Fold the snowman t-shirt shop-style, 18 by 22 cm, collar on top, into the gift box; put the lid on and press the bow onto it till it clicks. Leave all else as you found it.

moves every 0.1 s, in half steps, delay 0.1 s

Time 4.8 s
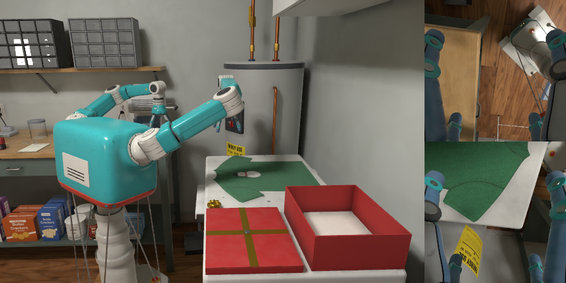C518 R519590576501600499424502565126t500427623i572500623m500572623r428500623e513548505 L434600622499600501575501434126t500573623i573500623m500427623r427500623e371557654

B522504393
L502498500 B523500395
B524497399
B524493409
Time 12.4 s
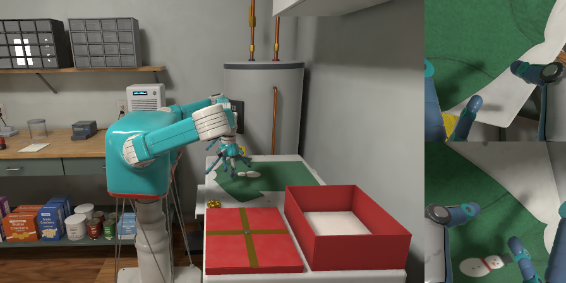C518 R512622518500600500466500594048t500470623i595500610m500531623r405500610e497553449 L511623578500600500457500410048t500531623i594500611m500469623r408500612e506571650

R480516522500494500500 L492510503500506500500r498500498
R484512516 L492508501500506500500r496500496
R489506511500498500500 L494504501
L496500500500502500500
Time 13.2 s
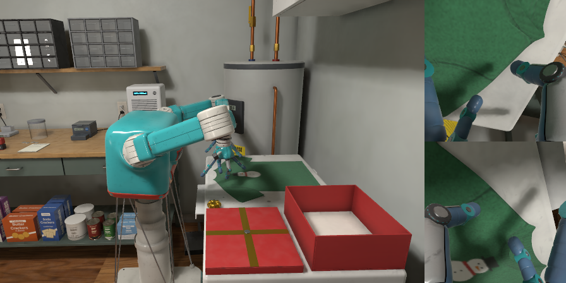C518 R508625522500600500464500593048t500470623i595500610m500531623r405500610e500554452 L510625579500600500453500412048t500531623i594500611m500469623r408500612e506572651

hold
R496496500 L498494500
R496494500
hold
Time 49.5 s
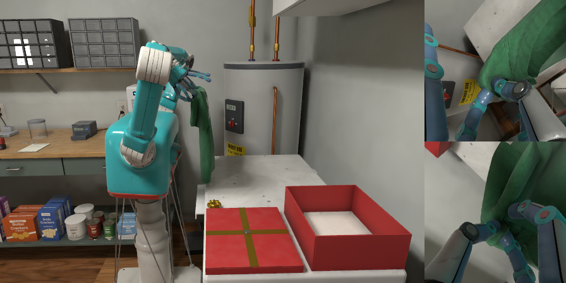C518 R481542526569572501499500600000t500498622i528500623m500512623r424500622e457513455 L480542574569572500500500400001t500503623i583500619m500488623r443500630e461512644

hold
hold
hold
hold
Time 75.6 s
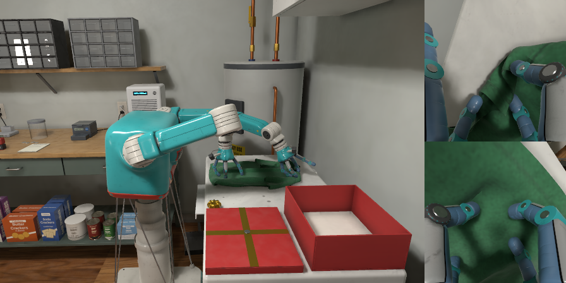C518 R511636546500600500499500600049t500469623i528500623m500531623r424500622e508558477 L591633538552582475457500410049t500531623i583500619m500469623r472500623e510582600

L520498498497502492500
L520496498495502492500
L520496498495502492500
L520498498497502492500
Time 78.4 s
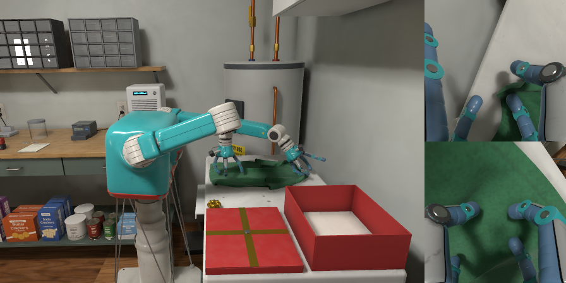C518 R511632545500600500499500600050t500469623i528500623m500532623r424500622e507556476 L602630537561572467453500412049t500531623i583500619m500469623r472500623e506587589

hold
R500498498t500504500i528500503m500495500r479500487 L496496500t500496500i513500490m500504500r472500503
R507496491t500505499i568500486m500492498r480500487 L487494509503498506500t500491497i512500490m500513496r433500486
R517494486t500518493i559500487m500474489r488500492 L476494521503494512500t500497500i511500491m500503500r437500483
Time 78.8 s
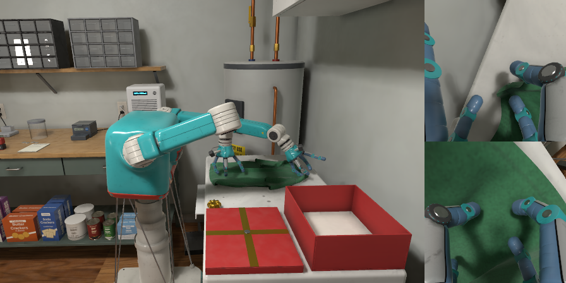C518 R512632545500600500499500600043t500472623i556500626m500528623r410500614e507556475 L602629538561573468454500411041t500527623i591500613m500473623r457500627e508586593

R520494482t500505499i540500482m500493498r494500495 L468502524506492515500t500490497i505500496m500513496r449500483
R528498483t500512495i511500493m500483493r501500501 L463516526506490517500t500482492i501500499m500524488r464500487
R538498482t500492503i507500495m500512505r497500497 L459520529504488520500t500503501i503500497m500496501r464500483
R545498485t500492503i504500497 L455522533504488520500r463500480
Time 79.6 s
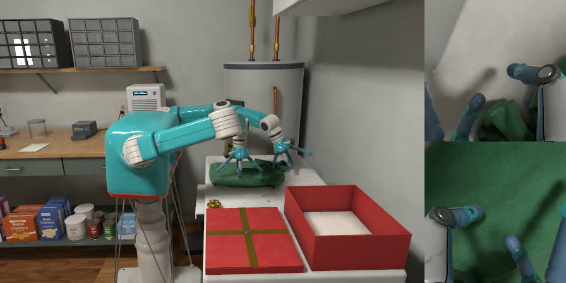C518 R529632538499600500499500600039t500473623i596500609m500526623r403500608e508560471 L584629550543588481469494405039t500527623i596500609m500474623r398500603e512575613

R565500491 L455518527502488514500r489500484
R566500495 L454516523501488512500r492500488
R562500495 L458516521501490512500r493500490
R550502499 L464514516501492510500r494500492
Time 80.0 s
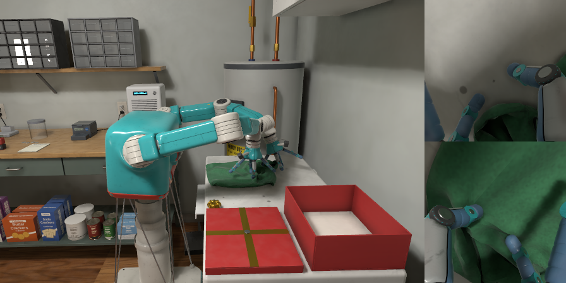C518 R543632537499600500499500600040t500473623i596500609m500526623r404500608e510564474 L575633555534593485478493403040t500527623i596500608m500473623r395500599e512574620

R538500498 L471512511499494508500r496500494
R524500499e501502512 L481510506r497500496
Lr498500498
Lr499500499
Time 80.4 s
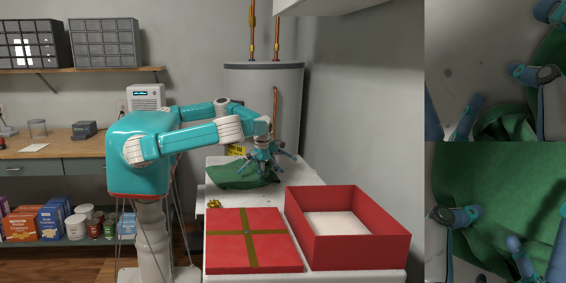C518 R549633537500600500499500600040t500473623i596500609m500527623r404500608e510565477 L571634557530594486481491402040t500527623i596500608m500473623r396500600e512573623

Lr501500501
Lr503500503
Lr504500504
Lr505500505
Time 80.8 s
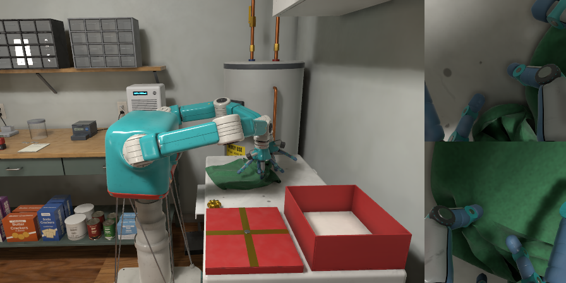C518 R549633537500600500499500600040t500473623i596500609m500527623r404500608e510565477 L571634557530594486481491402040t500527623i596500608m500473623r396500601e512573622

Lr505500505
Lr506500506
Lr507500507
Lr508500508
Lr508500508
Lr509500508
Lr510500509
R500486500 L502496500r510500509
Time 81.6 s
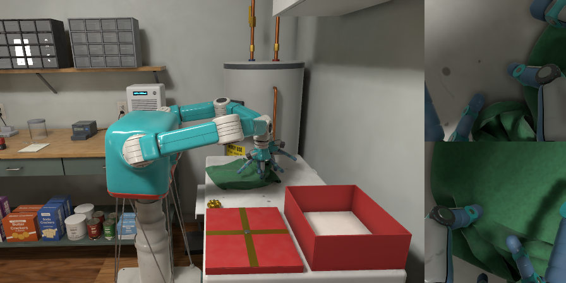C518 R549633537500600500499500600040t500473623i596500609m500527623r404500608e510565477 L570634557529595486481491402040t500527623i596500608m500473623r400500604e512573622

R500468500 L502478500r510500508
R500452498 L502458500r508500506
R497440494 L500442502r506500503
R495440487 L497440506502500500500r497500497
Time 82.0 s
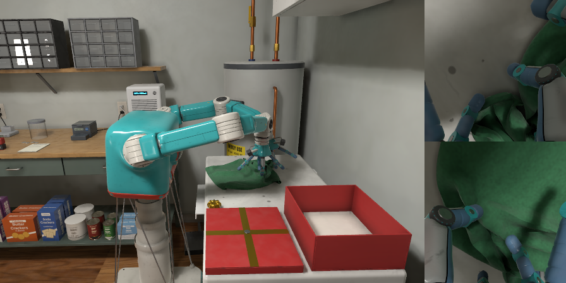C518 R550626536500600500499500600040t500473623i596500609m500527623r404500608e509562476 L571628557530594486481492402040t500527623i596500608m500473623r412500615e511569623

R493446477 L495446513507500505500r493500495
R490454461e484472465 L494456519507502509500r491500493
R486458445e481472452 L491460525507502509500
R481462436e478476442 L488466536509500509500r496500497
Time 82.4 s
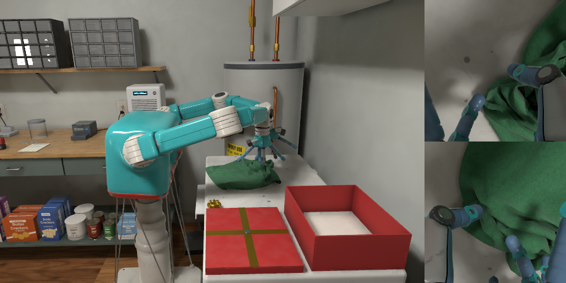C518 R548615530500600500499500600040t500473623i596500609m500527623r404500608e506556469 L570618561526596490480495402040t500527623i596500608m500473623r409500613e510564623

R480466428 L486468536509502509500r497500497
R480472428 L488474536507500509500r497500497
R481476432 L490478533507498507500r497500497
R479478436 L487480532505496508500
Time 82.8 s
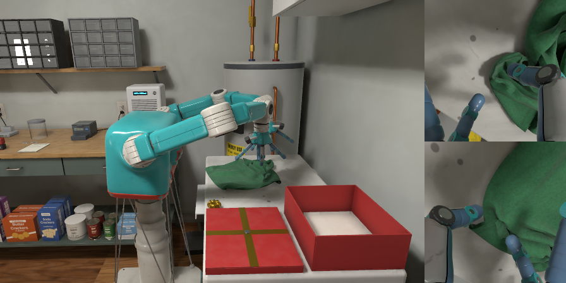C518 R544608515500600500499500600040t500473623i596500609m500527623r404500608e500553455 L567612569520598495481499402040t500527623i596500608m500473623r406500610e509561626

R479478438 L487482530503494508500
R477478438e467488451 L487484530501492508500e494486517
R477480438e463486454 L487486530501492508500
R475480438e463492454 L487486528501492506500
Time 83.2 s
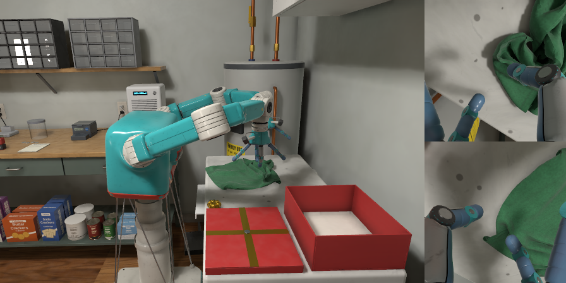C518 R540604501500600500499500600040t500473623i596500609m500527623r404500608e492550443 L565608575514599498485500401040t500527623i596500608m500473623r404500608e508558630

R475482438 L487486528501492506500
R475484438 L487486528501492508500
R473486437 L487488528501492508500
R471486437 L485490528501492508500
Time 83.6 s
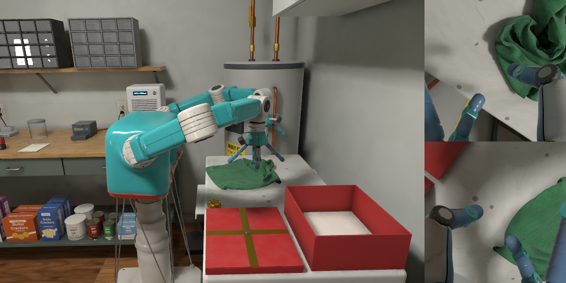C518 R535601487500600500499500600040t500473623i596500609m500527623r404500608e484551433 L562606581509600499491500400040t500527623i596500608m500473623r404500608e507557634

R471488435 L485492528501490506500
R473490439 L485494526501492506500
R474492442 L486494524501492506500
R477494454 L490494519501494506500
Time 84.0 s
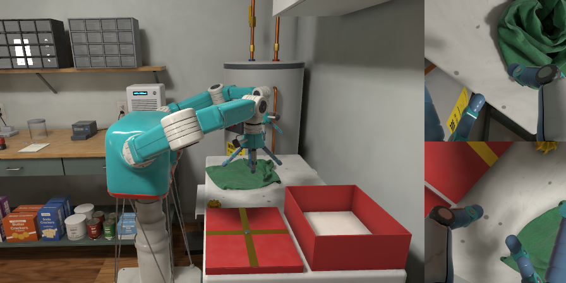C518 R530599474500600500499500600040t500473623i596500609m500527623r404500608e474552424 L559605587504600500498500400040t500527623i596500608m500473623r404500608e506557639

R482496466 L492496515500496504500
R490498479 L495498509
L496498504
hold
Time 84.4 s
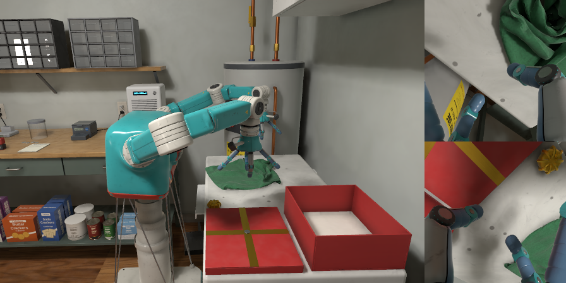C518 R527599467500600500499500600040t500473623i596500609m500527623r404500608e470553421 L558605590502600500500500400040t500527623i596500608m500473623r404500608e505556640

R498496502500500498500
hold
Rt500499500m500501500 Lt500501500
R499498506500496500500 L494498499500494500500
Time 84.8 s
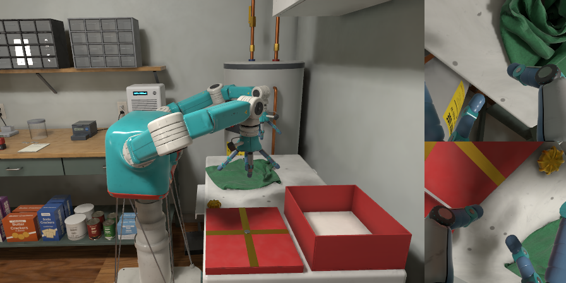C518 R527599467501600500499500600040t500473623i596500609m500527623r404500608e470553421 L558605590502600500500500400040t500527623i596500608m500473623r404500608e505556640

R502498518500488500500e511492511 L490498497500484500500
R505500532500478500500e518490516 L483498496500476500500
R506500542500472500500 L477498494500468500500
R507502546500468500500 L475500495498464500500
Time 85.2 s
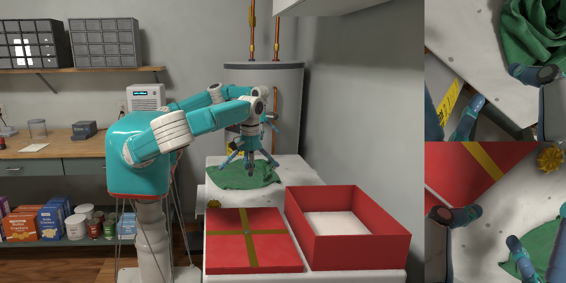C518 R528599472500600500487500599041t500472623i596500609m500527623r404500608e474552424 L556605589501600501514500401041t500528623i596500608m500473623r404500608e504555641

R507502546500466500500 L475502493498462500500
R507506546500466500500 L473504493500462502500
R509506543500466498500 L473504493500462502500
R508508541500466498500 L475506493498462500500
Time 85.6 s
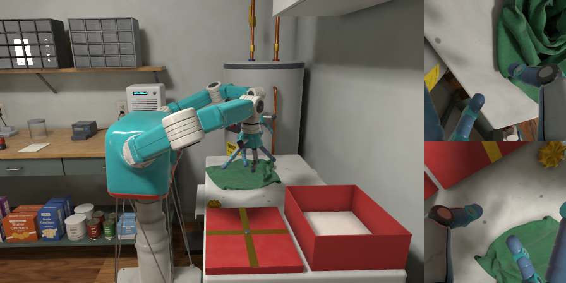C518 R529601482500600500463500593041t500472623i596500609m500527623r404500608e481552429 L550606587501600501541500409041t500528623i596500608m500473623r404500608e503554643

R506510540500466500500 L475508495498462500500
R506510538500466500500 L473508493500462502500
R508510537500468500500 L473508493500462502500
R508512537500468500500e525500523 L473508493500462500500e492488503
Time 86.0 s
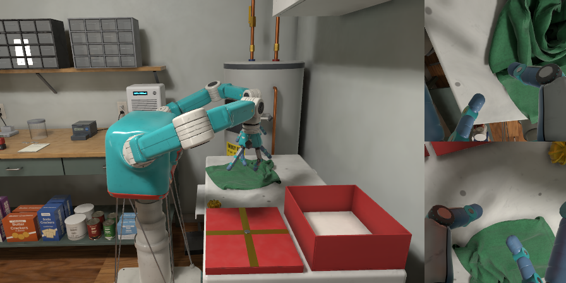C518 R531603490500600500440500580041t500472623i596500609m500527623r404500608e487553434 L545609586500600500565500424041t500528623i596500608m500473623r404500608e502553645

R506514536500466500500 L473510495500462500500e492488505
R506514534500466498500 L473510493498462500500e494492505
R507514531500466498500 L475512493498462500500
R507514531500466500500 L475510493500462500500
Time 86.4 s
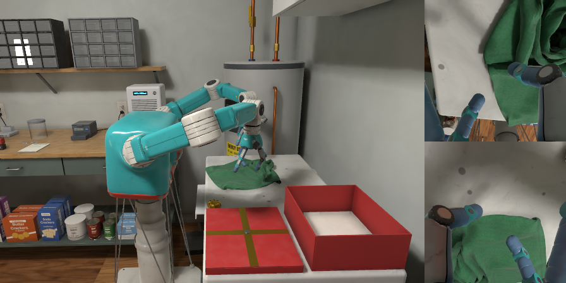C518 R533607498501600500422501563041t500472623i596500609m500527623r404500608e492554439 L540611584500600500584500446041t500528623i596500608m500473623r404500608e501551646

R505516530500468500500 L473512493500462502500
R505516528500468500500 L473512493500462500500
R507518527500466500500 L473514493500462500500
R507520525502466500500 L473516493498462500500
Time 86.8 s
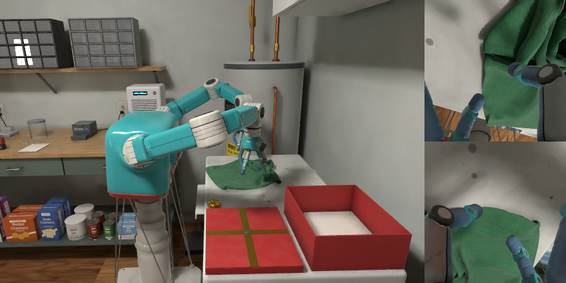C518 R535611504500600500409500541041t500472623i596500609m500527623r404500608e496557444 L534614583500600500596500472041t500528623i596500608m500473623r404500608e500550646

R507524523502466500500 L473518493500460500500
R505526524500466500500e516512518 L473520493500462500500
R505528524500466498500e514508519 L473522493500462500500
R506530521500466498500e516516518 L473524495500462500500
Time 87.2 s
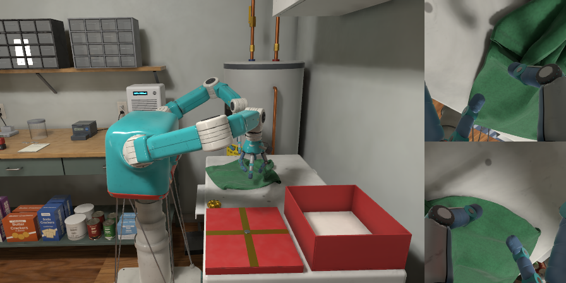C518 R537617510500600500401500516041t500472623i596500609m500527623r404500608e500560448 L529619581500600500600500500041t500528623i596500608m500473623r404500608e500549646

R506534519500466500500 L473526493500462500500
R506532517500468500500 L473526493500464500500
R504530516500472500500 L475522495498468500500
R503524512500478500500 L479518494498472500500
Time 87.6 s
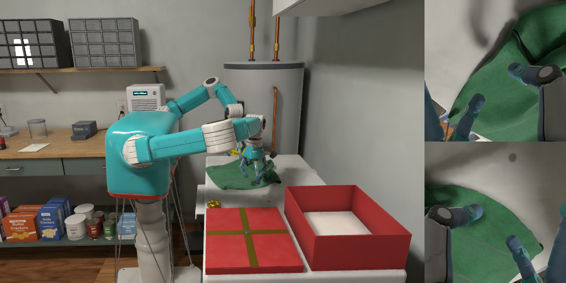C518 R538624514500600500400500491041t500472623i596500609m500527623r404500608e503565451 L523625580500600500596500528041t500528623i596500608m500473623r404500608e500549645

R501518508500482500500 L485514496500480500500
R500510504500488498500 L492508497500488500500
hold
L496498500
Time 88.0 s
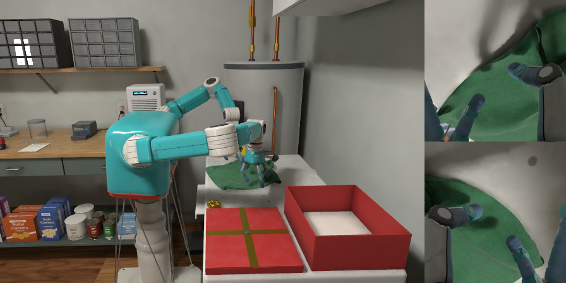C518 R539628515500600500402500480041t500472623i596500609m500527623r404500608e504567452 L521628579500600499591500540041t500528623i596500608m500473623r404500608e500549644

hold
hold
R498500500 L498500500
R498504500 L500504500
R498510500 L500510498
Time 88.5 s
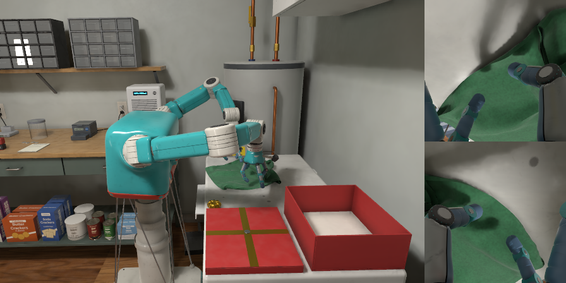C518 R539629516500600500402500480041t500472623i596500609m500527623r404500608e504567452 L521629579500600499592500540041t500528623i596500608m500473623r404500608e501549644

R498512500 L500514498e505504489
R498516500 L500516498e505504489
R498516500 L500514496500500500500
R498516500 L500514496
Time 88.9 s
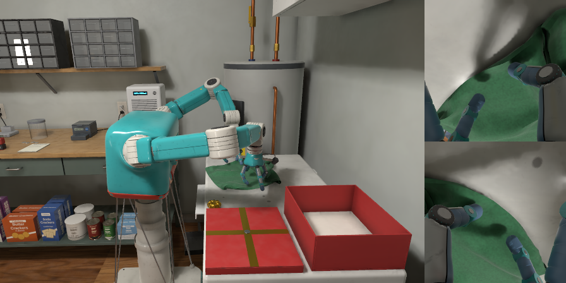C518 R539632516500600500402500480041t500472623i596500609m500527623r404500608e505569452 L521632579500600500592500540041t500528623i596500608m500473623r404500608e502550643

R498514500 L500514498
R498510500 L500512498
R498506500 L498508498
R500504498
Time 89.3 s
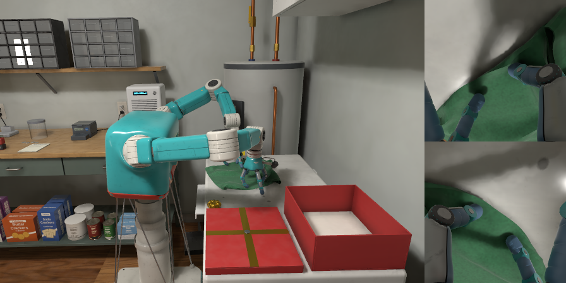C518 R539635516500600500402500480041t500472623i596500609m500527623r404500608e505571452 L521636578500600500592500540041t500528623i596500608m500473623r404500608e503552642

hold
L500498500m500499501
hold
Rm500500501 Lm500499500
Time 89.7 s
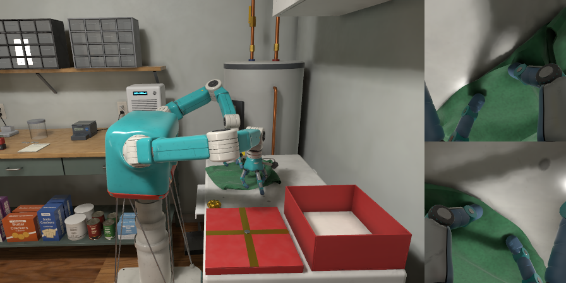C518 R539636516501600500402501480041t500473623i596500609m500528623r404500608e505571452 L521636578500600500592500540041t500528623i596500608m500473623r404500608e503552642

L498500500
hold
Rm500501501 L498502500
hold
Rt500499500 Lm500499501
hold
Rt500501500m500500501 Lt500499500
Rt500505500m500495500 Lt500495500m500504501
R498500500 L500500500m500504500
Rt500505500m500495500 Lt500495500m500505500
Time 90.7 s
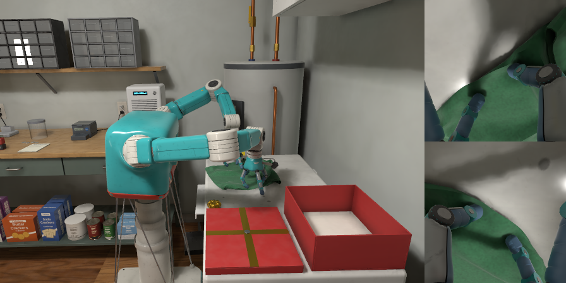C518 R539635516500600500402500480037t500475623i596500609m500525623r404500608e505571452 L521636578500600499592500540037t500525623i596500608m500474623r404500608e503552642

Rt500505500m500495500 Lt500495500m500505500
Rt500505500m500495500 L498500500t500495500m500505500
R500500498t500505500m500495500 Lt500495500m500505500
Rt500505500m500495500 Lt500495500m500505500
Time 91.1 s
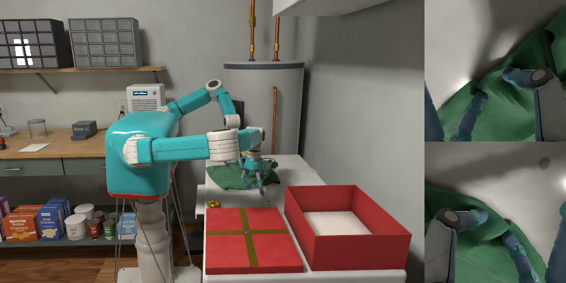C518 R539636516500600500402500480025t500481623i596500609m500519623r404500608e505571452 L521636578500600500592500540025t500519623i596500608m500480623r404500608e503552642

Rt500505500m500496500 Lt500495500m500504500
Rt500505500m500496500 Lt500495500m500504500
Rt500505500m500496500 Lt500495500m500504500
Rt500505500m500496500 L498500500t500495500m500504500
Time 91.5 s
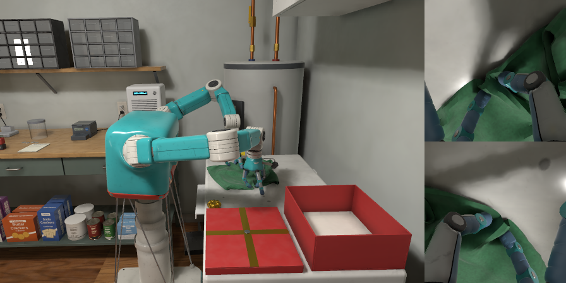C518 R539636516501600500402501480014t500487623i596500609m500515623r404500608e505571452 L521636578500600500592500540014t500512623i596500608m500485623r404500608e503552642

Rt500505500m500496500 Lt500495500m500504500
Rt500505500m500496500 Lt500495500m500505500
Rt500505500m500496500 Lt500495500m500505500
Rt500505500m500495500 Lt500495500m500506500
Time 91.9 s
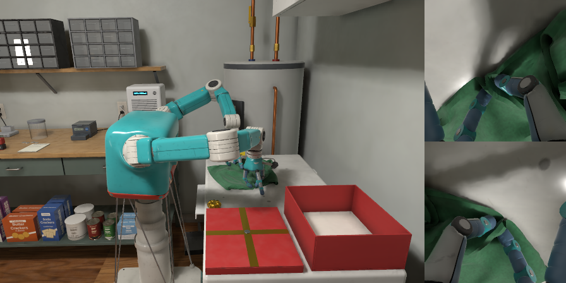C518 R539635516501600500402501480005t500493623i596500609m500511623r404500608e505571452 L521636578500600499592500540006t500507624i596500608m500488623r404500608e503552642

Rt500506500m500494500 Lt500494500m500506500
Rm500494499 Lt500497499m500505499
Rt500512493m500483491r501500501 Lt500481488i498500502m500525483r502500502
Rt500527479i498500502m500464470r503500503 Lt500468473i496500504m500541461r504500504
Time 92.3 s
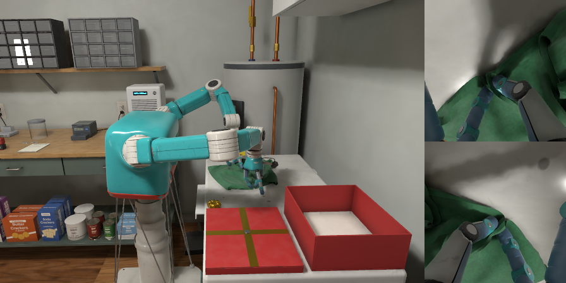C518 R539635516501600500402501480002t500495625i596500609m500510625r404500608e505571452 L521636578500600499592500540002t500505625i596500608m500490625r404500608e503552642

Rt500536464i495500504m500455447r506500505 Lt500462461i495500504m500546443r505500504
Rt500537461i493500506m500454442r506500505 Li495500504r505500504
Rt500537462m500455443r506500504 Lt500463462i495500504r505500504
Ri495500504r505500504 Li495500504r505500504
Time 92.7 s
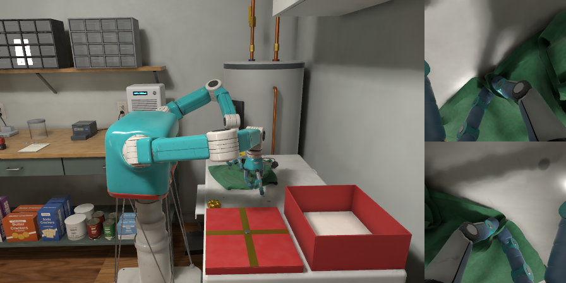C518 R539635516501600500402501480000t500496624i591500613m500509624r409500613e505571452 L521636578500600499592500540000t500504624i591500613m500490624r409500613e503552642

Ri496500503r506500504 Li494500504r506500504
Ri496500502r506500504 Li494500504r506500504
Lr505500503
Ri498500501r504500502 Li495500503r505500503
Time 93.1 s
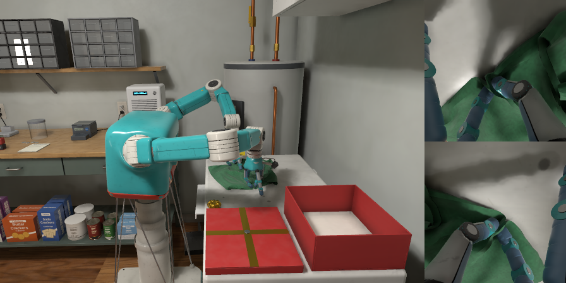C518 R539635516501600500402501480000t500496624i585500617m500509624r416500618e505571452 L521636578500600499592500540000t500504624i584500618m500490624r415500617e503552642

Ri495500503r503500502
Ri494500503r503500502 Lr504500502
Rr503500502 Li498500501
Rr501500500
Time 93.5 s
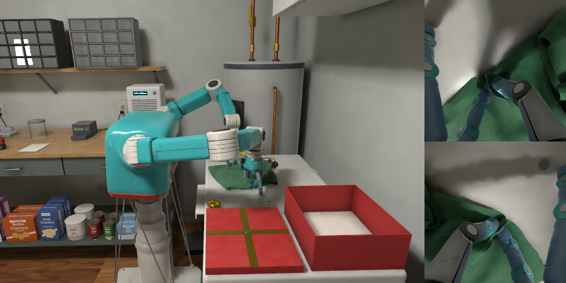C518 R539635516501600500402501480000t500496624i580500620m500509624r419500620e505571452 L521636578500600499592500540000t500504624i581500620m500490624r420500620e503552642

Ri496500502 Lr502500501
Li499500501r502500501
Rr502500501 Lr502500501
Ri499500500r504500502
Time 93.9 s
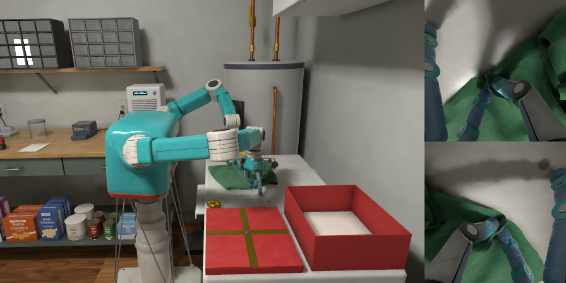C518 R539635516501600500402501480000t500496624i575500622m500509624r420500620e505571452 L521636578500600499592500540000t500504624i580500621m500490624r422500621e503552642

Li502500499
Li503500498r501500500
Li504500498
Rr501500500 Lr501500500
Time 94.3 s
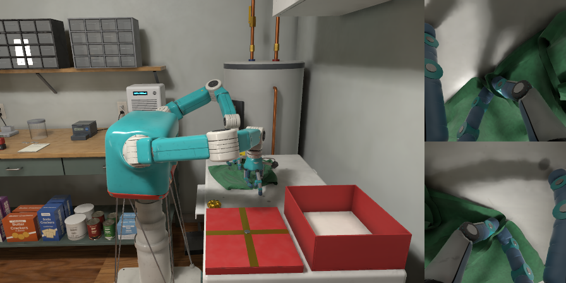C518 R539635516501600500402501480000t500496624i575500622m500509624r424500622e505571452 L521636578500600499592500540000t500504624i582500619m500490624r424500621e503552642

Li501500499
hold
Lr501500500
Li498500501
R496494498 L498494500i497500502
R496482498500502500500 L498482502500504500500i497500502
R494466499500504500500m500455444e494478497 L498464504500506500500
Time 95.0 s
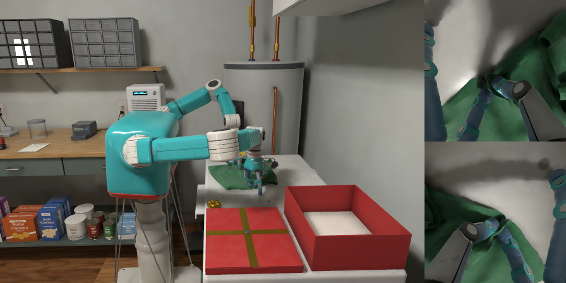C518 R539635516500600500402500480000t500496624i575500622m500509624r424500622e505570452 L521635578500600500592500540000t500504624i581500620m500490624r425500622e502551642

R490452499500506500500e492468499 L498450504500506500500i499500500
R486448500500506500500 L498444504500510500500i501500499
R486448500500506500500 L498446504500512500500i500500499
R486446498500506500500 L501446506500514500500i498500501
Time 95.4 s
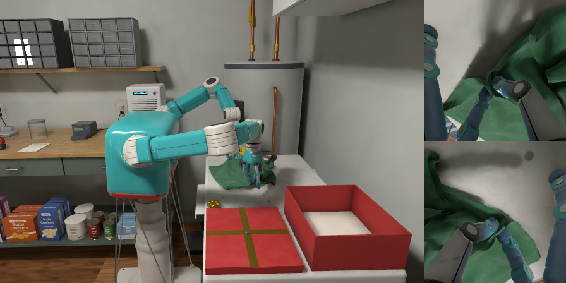C518 R537625515500600500401500484000t500496624i575500622m500509624r424500622e503564451 L522625579500600499594500534000t500504624i579500620m500491624r425500622e499547645

R484446500500506500500 L501446506500516500500i497500501
R482448498500508500500 L499446508502516500500i496500502
R480448498500508500500 L499446508502516500500
R478448498500506500500 L499446506500514500500
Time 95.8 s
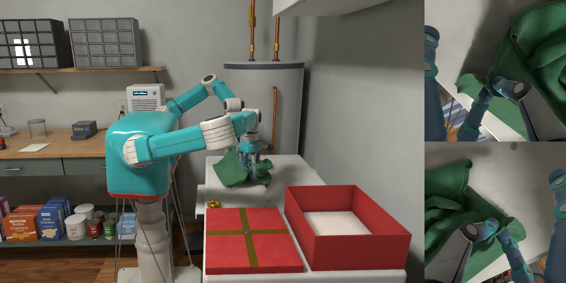C518 R534614515501600500401501490000t500496624i575500622m500509624r424500622e500559450 L522614581500600500597500523000t500504624i576500622m500491624r425500622e496544647

R476446501500506500500 L501448508500514500500
R476448501500508502500e483468496 L501450508500516500500
R476448499500508502500 L499450508500516498500
R474450499500506500500 L499452508500514500500
